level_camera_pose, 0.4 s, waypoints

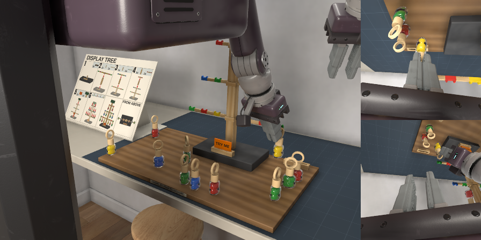R 303 105 592, 6 86 50, -99 -2 16, 21. L 232 294 738, 39 87 31, -62 0 79, 4. Base. Camera 432, 0 32 95, 100 1 0
R576526398506586550401498516021 L558573435539587531438500579004 B500500500

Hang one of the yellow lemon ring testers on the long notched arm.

L566572438531587539422500562000
